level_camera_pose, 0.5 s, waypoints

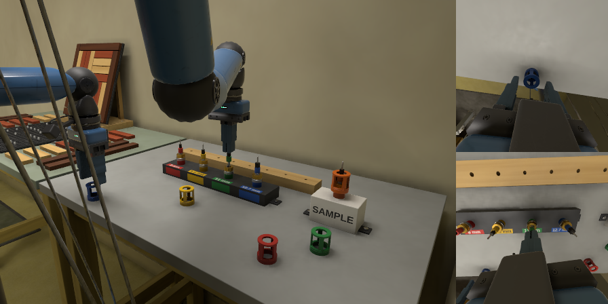R 3 237 802, 0 100 0, 88 0 -48, 2. L -333 293 735, 0 100 0, 79 0 -62, 54. Base. Camera 1203, 0 30 95, 100 0 0
R501559450500600500588500452002 L417573434500600500579500438054 B500500500

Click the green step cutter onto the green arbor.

R501560450500600500579500439000
